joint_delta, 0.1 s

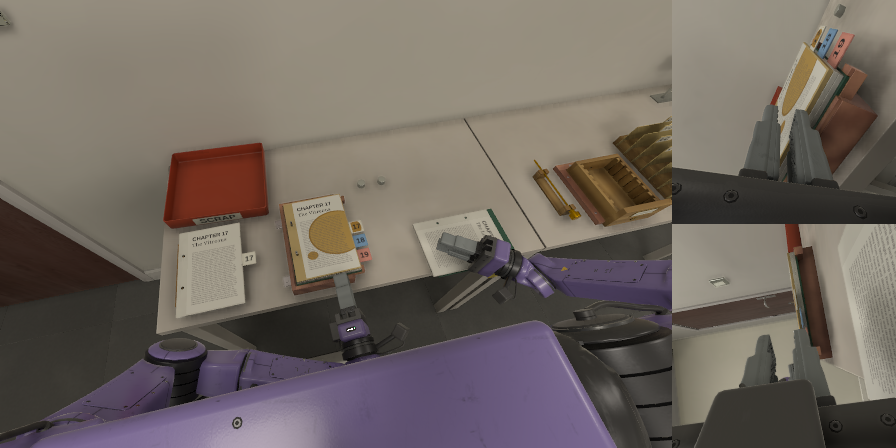R joints 11 90 106 103 55 -75 -54, 354 -320 75, 57 82 -1, 0 -1 -100, 20. L joints 29 4 70 97 -117 142 -35, 315 -70 73, 100 2 0, 0 -22 -98, 13. Torso joints 735. Base. Head -12 60. Camera 115 -14 683, 48 -10 -87, -21 -98 0

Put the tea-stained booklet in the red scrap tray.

R583355594366207482774500 L500500499498501500502500 B500500500
